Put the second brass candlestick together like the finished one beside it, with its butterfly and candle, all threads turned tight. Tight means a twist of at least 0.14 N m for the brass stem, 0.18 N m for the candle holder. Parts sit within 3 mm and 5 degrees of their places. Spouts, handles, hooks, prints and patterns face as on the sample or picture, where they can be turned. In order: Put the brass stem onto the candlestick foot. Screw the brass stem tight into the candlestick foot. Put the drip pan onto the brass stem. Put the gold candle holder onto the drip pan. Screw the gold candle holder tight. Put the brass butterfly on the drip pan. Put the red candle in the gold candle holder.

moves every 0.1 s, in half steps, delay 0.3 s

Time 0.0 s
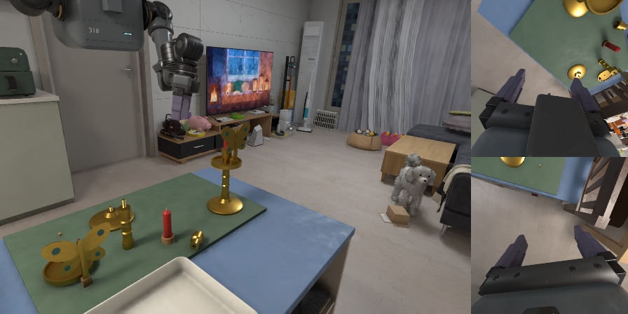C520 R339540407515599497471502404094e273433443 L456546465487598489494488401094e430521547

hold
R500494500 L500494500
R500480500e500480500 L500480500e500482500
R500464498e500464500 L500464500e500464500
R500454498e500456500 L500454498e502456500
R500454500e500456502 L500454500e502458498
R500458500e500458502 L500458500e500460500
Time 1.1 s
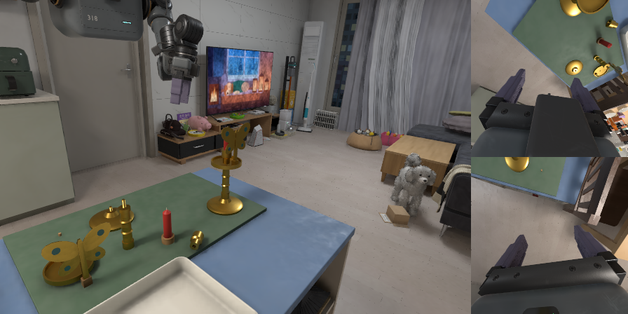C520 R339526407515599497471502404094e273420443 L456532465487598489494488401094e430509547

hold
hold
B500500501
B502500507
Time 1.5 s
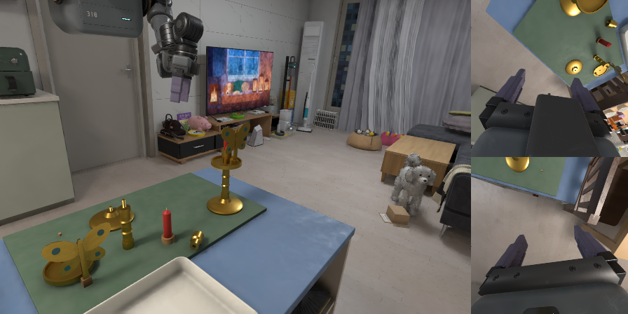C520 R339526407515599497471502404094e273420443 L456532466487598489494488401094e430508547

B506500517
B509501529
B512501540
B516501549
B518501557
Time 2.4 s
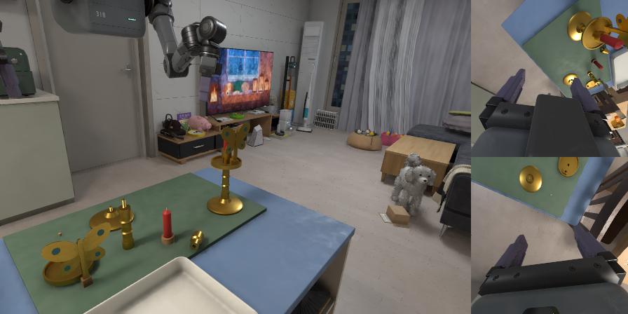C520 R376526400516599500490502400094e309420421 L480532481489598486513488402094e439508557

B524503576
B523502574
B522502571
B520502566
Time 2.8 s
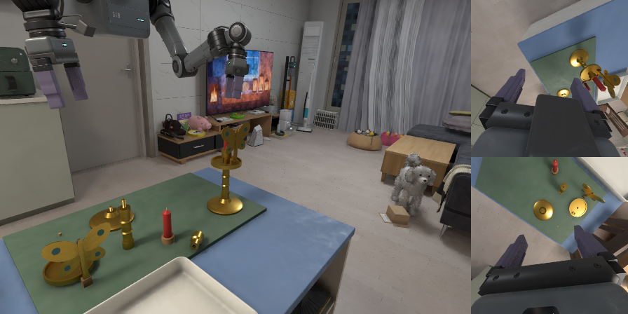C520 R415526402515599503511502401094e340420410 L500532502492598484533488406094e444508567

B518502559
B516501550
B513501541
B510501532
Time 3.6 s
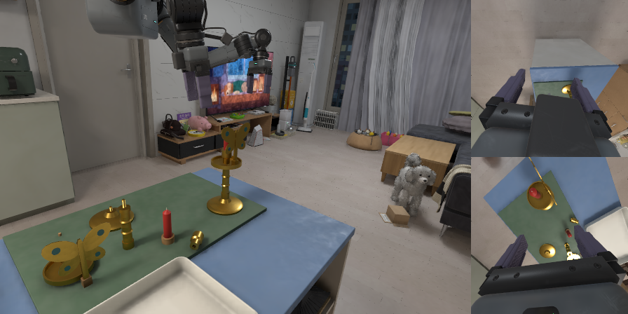C520 R481526424513599509545502411094e409420405 L525532548498598483564488424094e450508589

hold
hold
R498500498500500500460
R495500495500502500460
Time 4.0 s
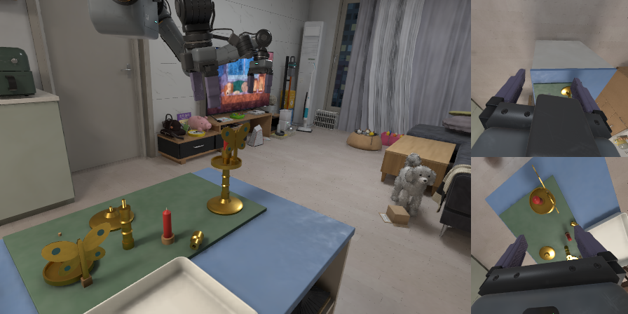C520 R482526425513599509546502411094e410420405 L526532549498598483565488425094e450508589

R480504483500506502460
R465508468499512504500
R447514449499518504471
R433522437499524506500
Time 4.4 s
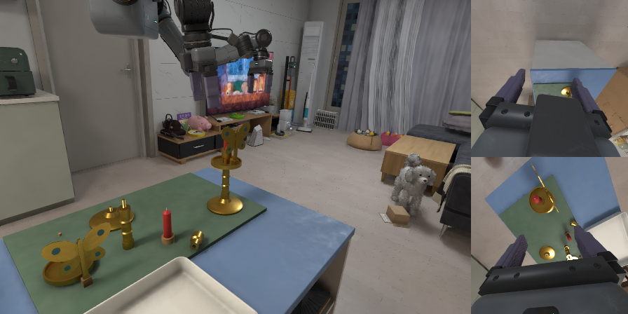C520 R481526424513599508545502411086e409418406 L526532549498598483565488425094e450508589

R428532432501526506500
R426540431499526506500
R430548434499526508500
R433556439499526508500
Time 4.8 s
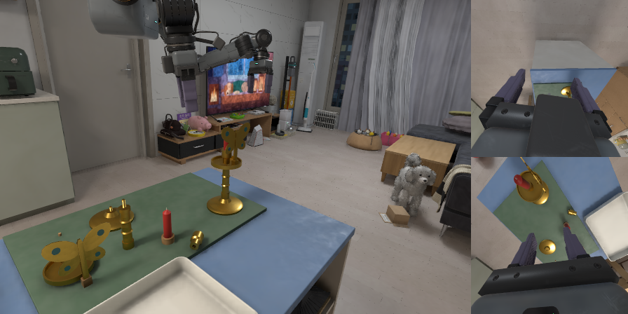C520 R468530412510599506531503405054e404411408 L526532549498598483565488425094e450508589

R436564443497526506500
R440570446497526506500
R447578451497526506500
R452582456497526506500
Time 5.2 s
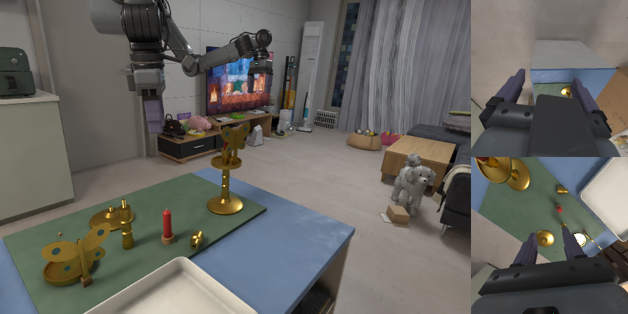C520 R455540399506600505513504401049e403412408 L526532549498598483565488425094e450508589

R461584463497524506500
R470582471497522504500
R480564483497516504500
R487544490498508502500
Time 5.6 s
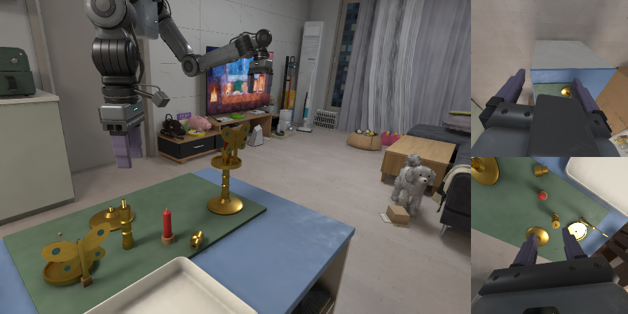C520 R443557388502600502493502400049e405422404 L526532549498598483565488425094e450508589

R495522495498504500500
R498508498
R502502500
hold
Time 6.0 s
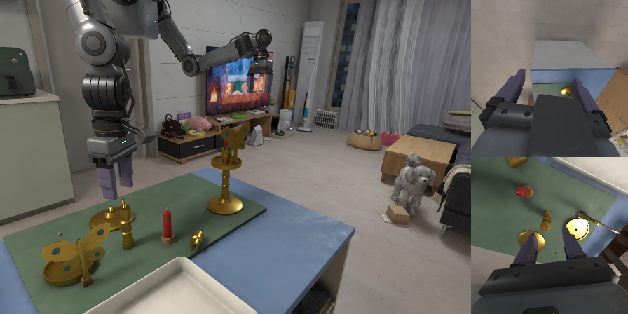C520 R438571384500600501481501402049e408434402 L526532549498598483565488425094e450508589

hold
hold
hold
hold
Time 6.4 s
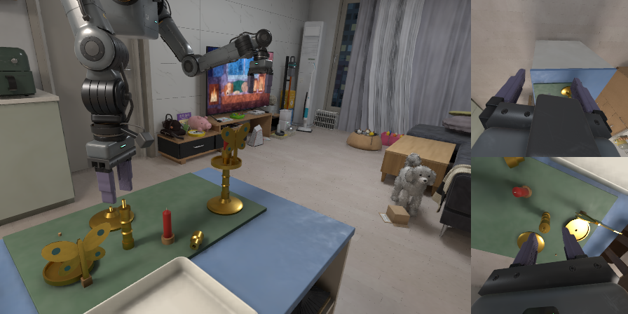C520 R438573383500600500480500402049e408435402 L526532549498598483565488425094e450508589

R501500504
R505504509
R508510511
R506518511
R503526507498500502500
R501532504
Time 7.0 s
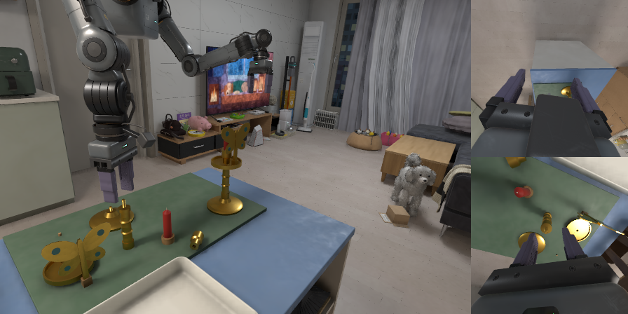C520 R439574385500600500480500402049e409436402 L526532549498598483565488425094e450508589

R502534502
R500534500
R498534500
R498534500
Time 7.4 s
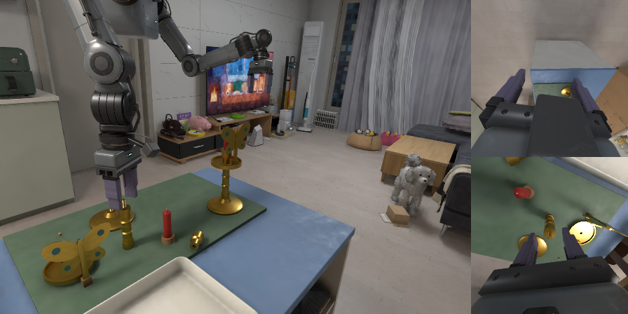C520 R439579386500600499480499402049e410441402 L526532549498598483565488425094e450508589

R500534500
R500530500
R500524500
R500514500
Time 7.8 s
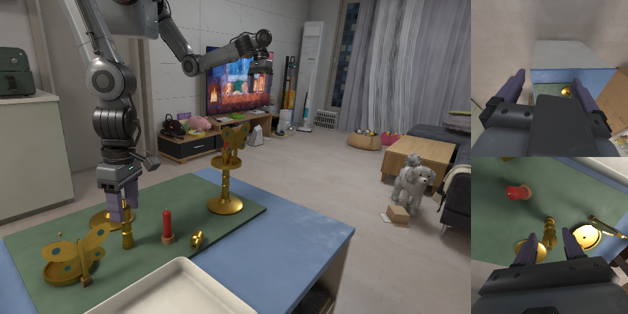C520 R439587386500600499480499402049e411448402 L526532549498598483565488425094e450508589

R500506500
hold
hold
hold
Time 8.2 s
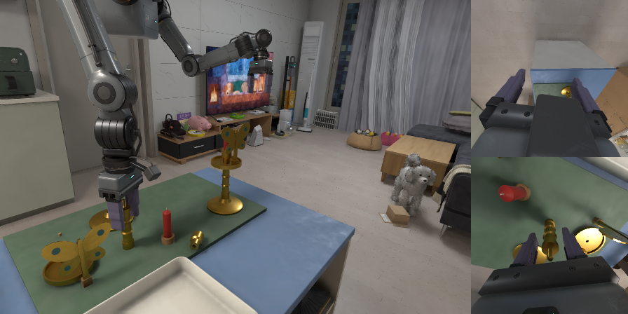C520 R439591386500600499480499402049e412453403 L526532549498598483565488425094e450508589

R500500500500500500460
R500500500500500500460
R500500500500500500460
hold
R500500500500500500460
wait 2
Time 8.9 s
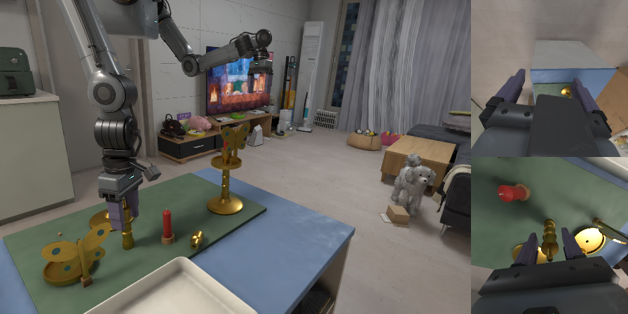C520 R439592386500600499480499402033e412453403 L526532549498598483565488425094e450508589

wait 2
R500498500
R500492500
R500484500
R497474504500494500500
R492462511502484500500
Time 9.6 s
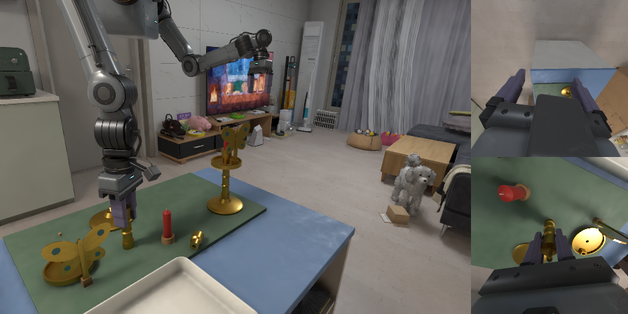C520 R439591386500600499480499402026e412453403 L526532549498598483565488425094e450508589

R477454529502466500500
R462450545500444500500
R450456561500428500500
R442466572502420500500
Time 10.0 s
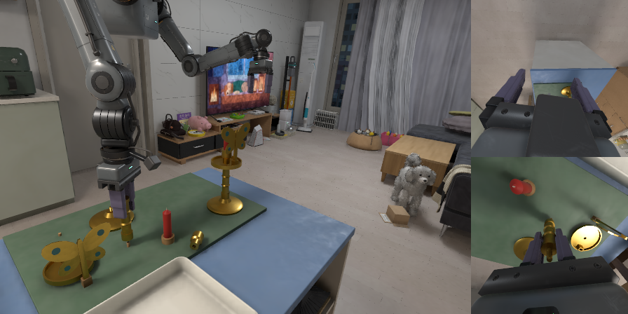C520 R438585388500600500489500401026e411448402 L526532549498598483565488425094e450508589

R440478573502420500500
R444488570500426500500
R457496556500442500500
R472504536502464500500
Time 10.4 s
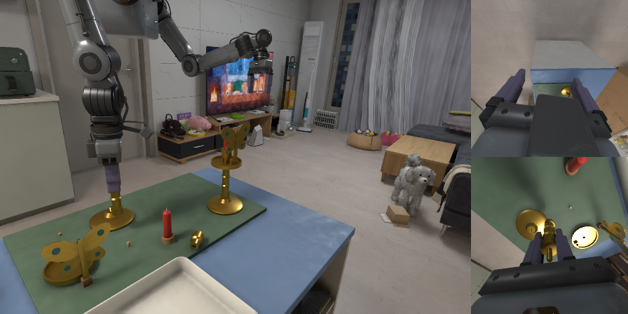C520 R424576404500600500550500414026e409432403 L526532549498598483565488425094e450508589

R487506516502480500500
R495504505
hold
hold
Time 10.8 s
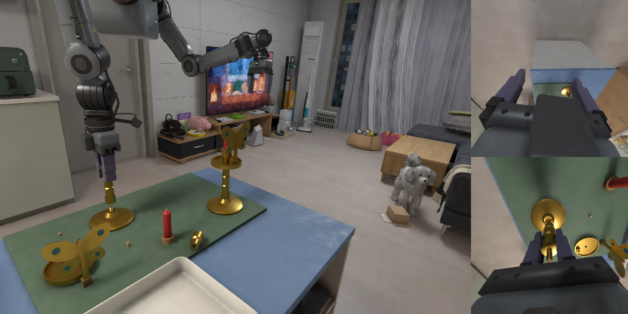C520 R418577413500600500574500433026e409432403 L526532549498598483565488425094e450508589

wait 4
R500500500
R500502500
R500506500
R498510498
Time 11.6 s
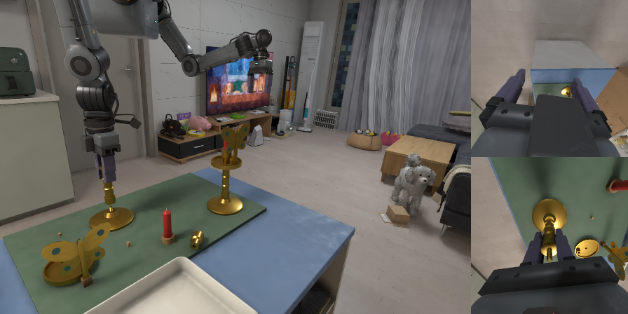C520 R417578413500600500575500434026e409433403 L526532549498598483565488425094e450508589

R498512498498500500500
R500512498
R500512500
R500510500
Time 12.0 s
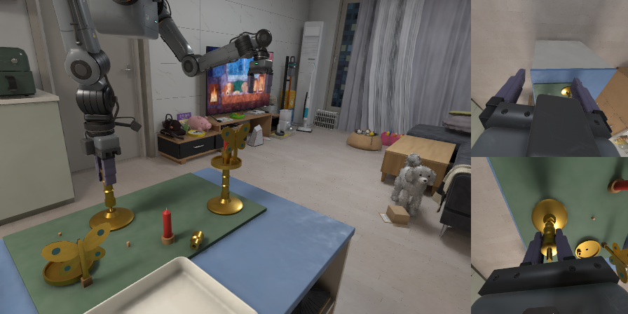C520 R417580413500600500575500434026e409436402 L526532549498598483565488425094e450508589

R500506498
R500502500
R500500500500500500500
hold
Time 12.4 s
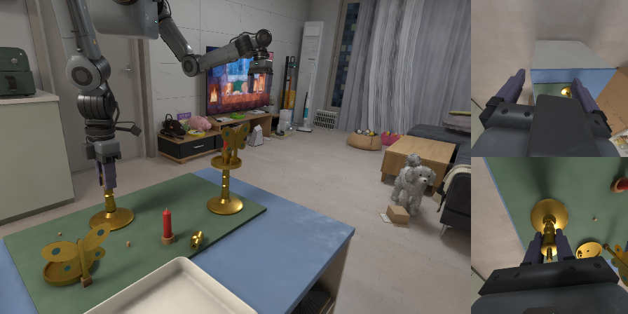C520 R417583413500600500575500434026e409438402 L526532549498598483565488425094e450508589

hold
R500500500500548500500
R500500500500596500500
R500500500500612500500
R500500500500614500500
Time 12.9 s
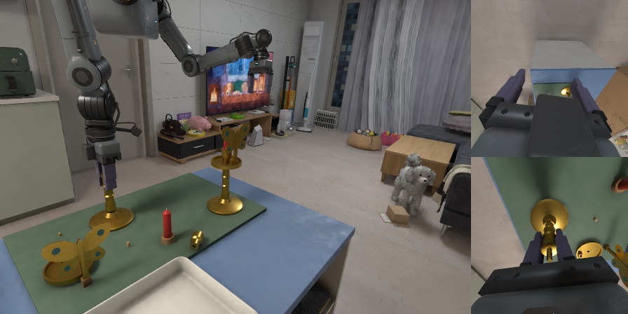C520 R417583413500600500564500423026e409438402 L526532549498598483565488425094e450508589

R500500500500614500500
R500500498500614500500
R500500498500614500500
R500500498500614500500
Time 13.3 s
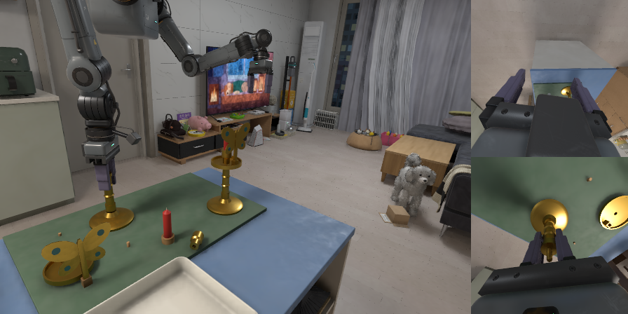C520 R417583413500600500483500401026e409438402 L526532549498598483565488425094e450508589

R500502498500614500500
R500502498500612500500e492502499
R500502498500614500500 Le500500500
R500502498500614500500
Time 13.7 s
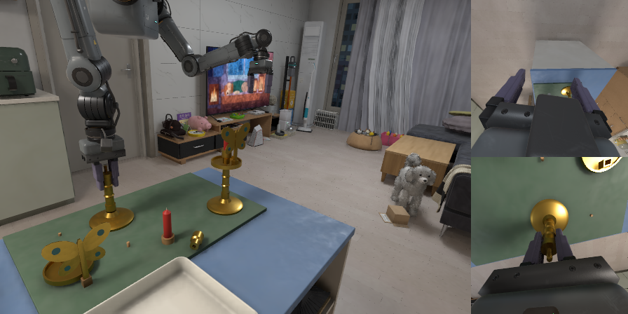C520 R417583413500600500414500449026e409438402 L526532549498598483565488425094e450508589

R500502498500614500500
R500502498500614500500
R500502498500614500500
R500502498500612500500
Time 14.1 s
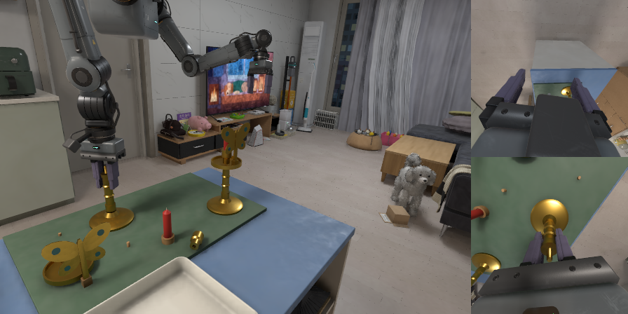C520 R417583413500600500406500533026e407439402 L526532549498598483565488425094e450508589

R500502498500612500500
R500502498500614500500
R498502498500614500500
R498502498500614500500
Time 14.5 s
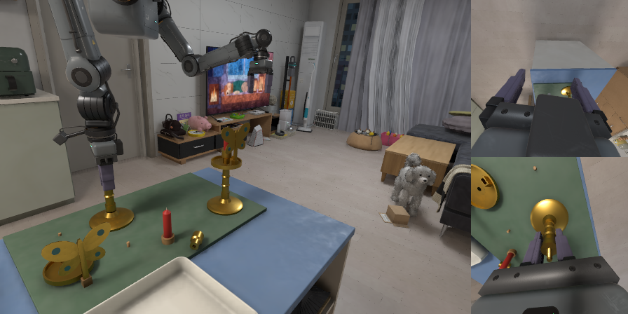C520 R417583413500600500464500593026e407439402 L526532549498598483565488425094e450508589

R498502498500614500500
R500502500500614500500
R500502500500614500500
R500502500500606500500
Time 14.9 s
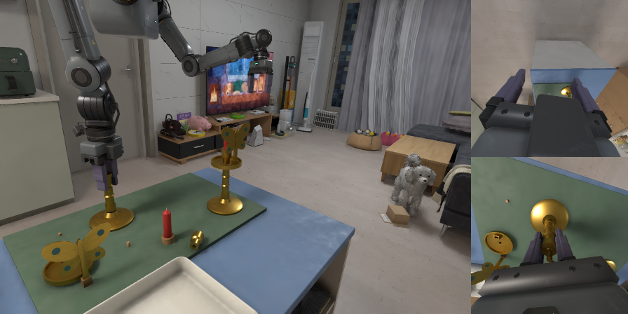C520 R417583413500600500549500587026e407439402 L526532549498598483565488425094e450508589

R498502500500566500500
hold
hold
hold
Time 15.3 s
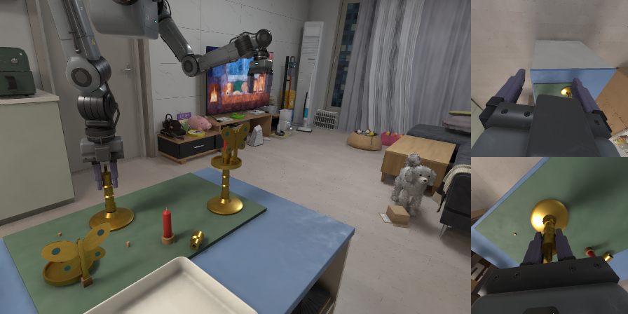C520 R417583413500600500593500536026e406439402 L526532549498598483565488425094e450508589

R500504500500498500512
R500504500500494500500
R500504500500486500500
R500504500500476500500
R500504500500456500500
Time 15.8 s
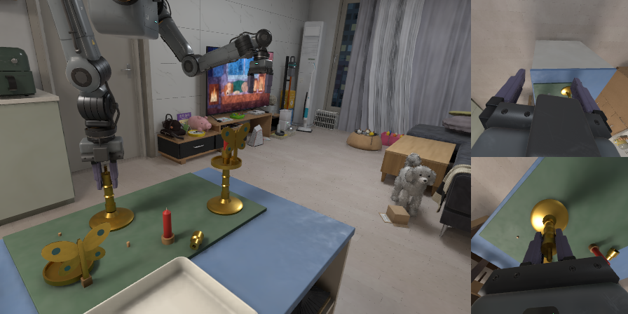C520 R417583413500600500594500533026e406439402 L526532549498598483565488425094e450508589

R500502500500432500500
R498498500500408500500
R500498500500392500500
R500500500500386500500
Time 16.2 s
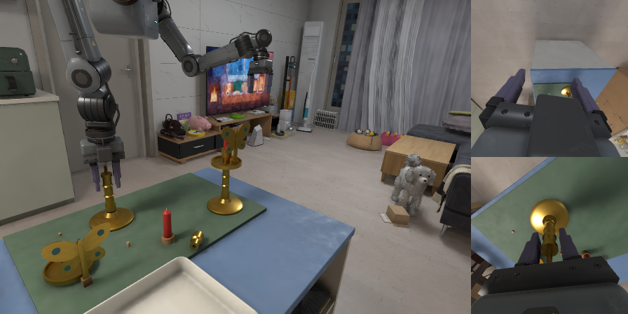C520 R417584413500600500578500563038e407439402 L526532549498598483565488425094e450508589

R500500500500384500500
R500498500500382500500e496498499
R500498500498382500500
R502500500498384500500
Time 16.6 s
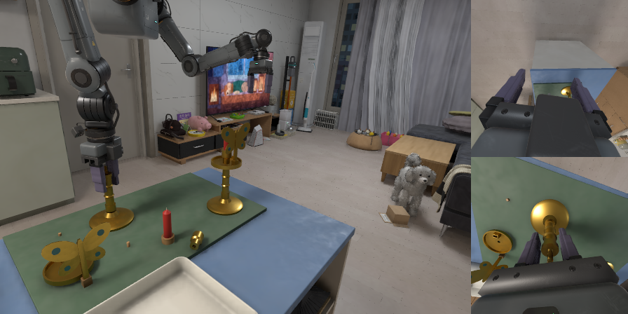C520 R417583413500600500515500599038e407439402 L526532549498598483565488425094e450508589

R498500502500384502500
R500498500500382500500
R500498498500382500500
R500498500500384500500
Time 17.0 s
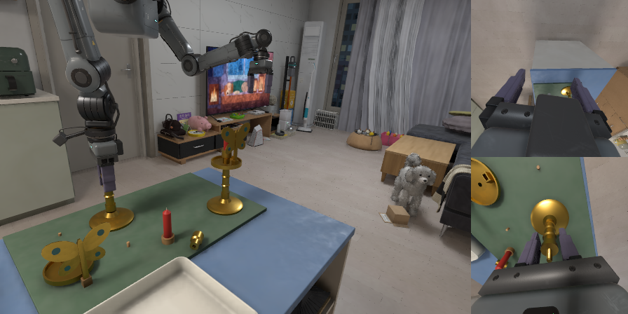C520 R417583413500600500424500565038e407439402 L526532549498598483565488425094e450507589

R500500500500384500500
R500500500500384500500
R500498500500384500500
R500498500500382500500
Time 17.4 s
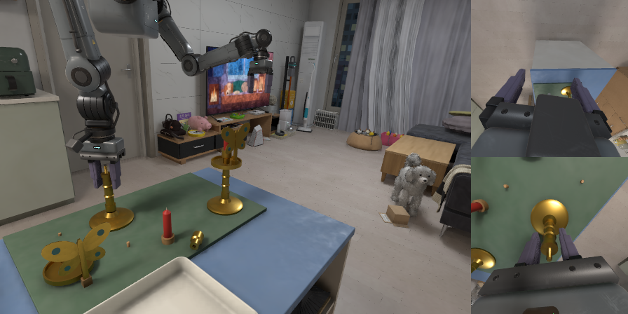C520 R417583413500600500402500481038e408438402 L526532549498598483565488425094e450507589

R500498500500382500500
R500500500500384500500
R500500500500384500500
R500498500500382500500
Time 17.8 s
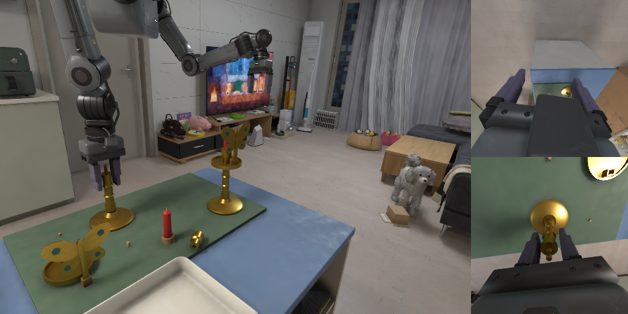C520 R417583413500600500444500417038e408438402 L526532549498598483565488425094e450507589

R502498500500384500500
R500500500500384500500
R500500502500390500500
R500500500500432500500
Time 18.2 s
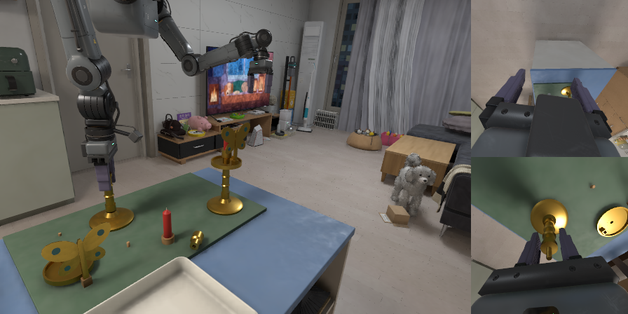C520 R417582413500600500540500408038e409438402 L526532549498598483565488425094e450507589

hold
R500500500500498500500
hold
hold
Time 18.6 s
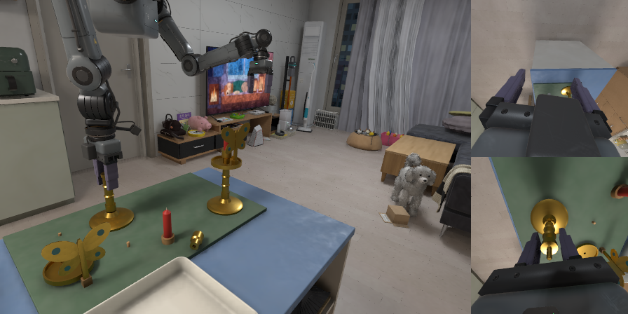C520 R417582413500600500581500441038e410438402 L526532549498598483565488425094e450507589

hold
R500500500500502500479
R500500500500504500500
R500500500500512500500
R500500500500524500500
R500500500500544500500
R500500500500566500500
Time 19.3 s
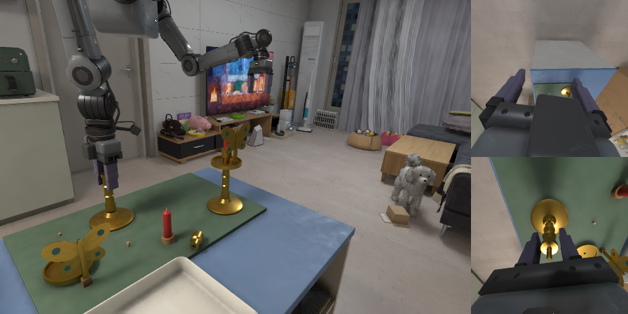C520 R417582413500600500580500440034e410438402 L526532549498598483565488425094e450507589

R500500500500590500500
R500500500500608500500e488502500
R500500500500614500500
R500500500500616500500
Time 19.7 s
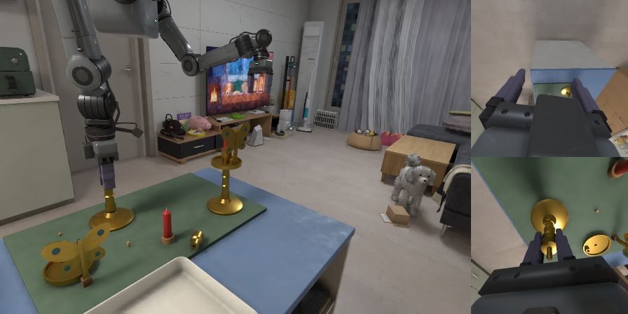C520 R417582413500600500548500412026e409438402 L526532549498598483565488425094e450507589

R500500500500618500500
R500500500500618500500
R500500500500616500500
R500500500500616500500
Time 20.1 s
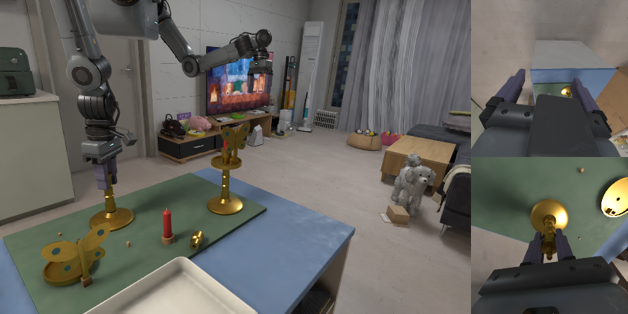C520 R417582413500600500463500407026e408438402 L526532549498598483565488425094e450508589

R500500500500618500500
R500500500500618500500
R500500500500616500500
R500500500500616500500
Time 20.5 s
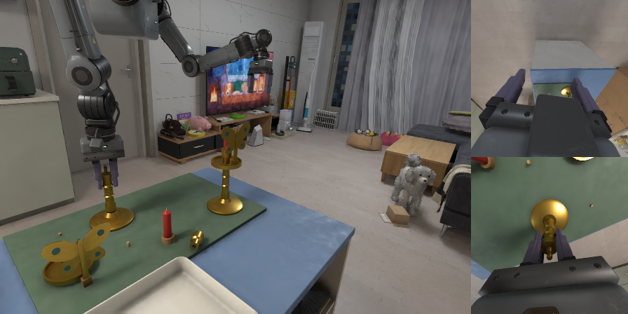C520 R417582413500600500404500471026e407438402 L526532549498598483565488425094e450508589

R500500500500618500500
R500500500500618500500
R500502500500618500500
R500502500500616500500
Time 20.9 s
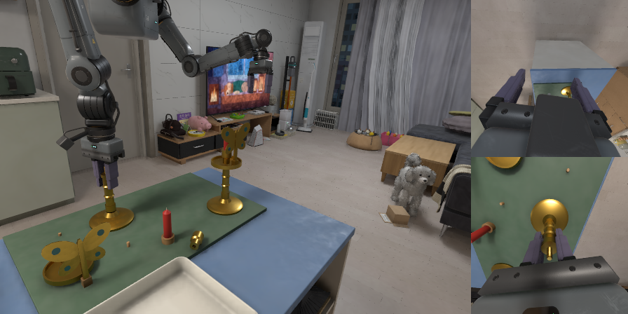C520 R417582413500600500417500556026e407438402 L526532549498598483565488425094e450508589

R500502500500616500500
R500502500500618500500
R500502500500618500500
R500502500500616500500
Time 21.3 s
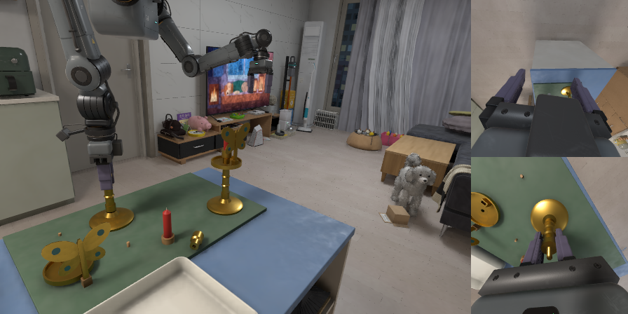C520 R417582413500600500482500598026e407438402 L526532549498598483565488425094e450508589

R500502500500616500500
R500502500500608500500
R500502500500568500500
hold
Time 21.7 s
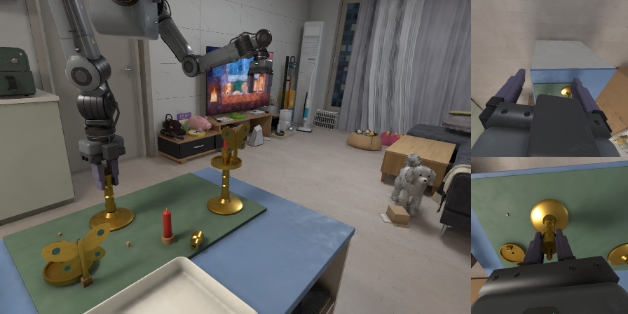C520 R417583413500600500565500576026e406438402 L526532549498598483565488425094e450508589

hold
R500502500500500500500
hold
R500502500500498500511
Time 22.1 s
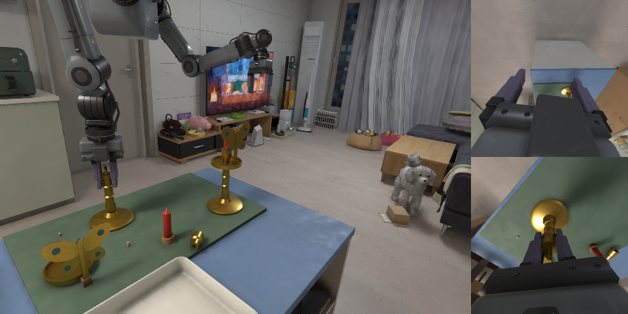C520 R417583413500600500595500533026e406439402 L526532549498598483565488425094e450508589

hold
R500502500500494500500
R500502500500486500500
R500502500500476500500
R500500500500454500500
R500500500500432500500
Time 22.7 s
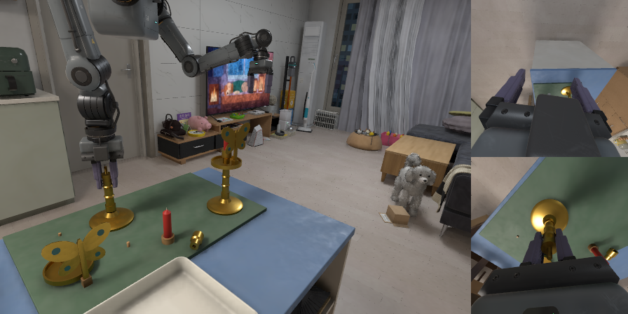C520 R417583413500600500593500537037e406439402 L526532549498598483565488425094e450508589

R500500500500410500500
R500500500500392500500
R500500500500386500500
R500500500500384500500
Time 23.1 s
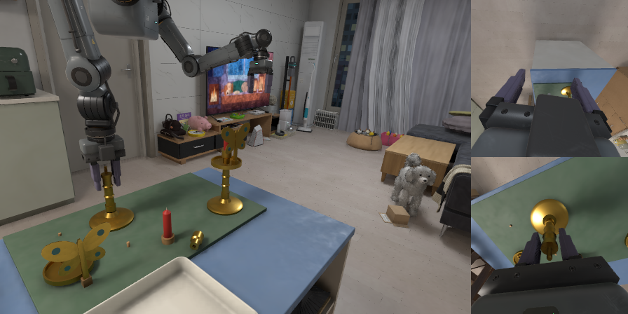C520 R417583413500600500564500577037e406439402 L526532549498598483565488425094e450508589

R502500500500382500500e496500499
R500500500500382500500
R500500500500384500500
R498500500500384500500
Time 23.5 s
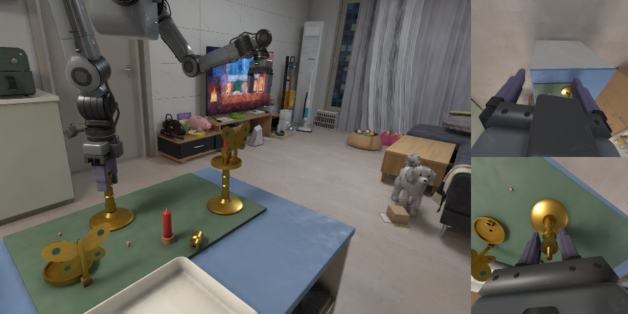C520 R417583413500600500492500600037e407439402 L526532549498598483565488425094e450508589

R500498500500382500500
R500498500498382500500
R500500500500384500500
R500500500500384500500
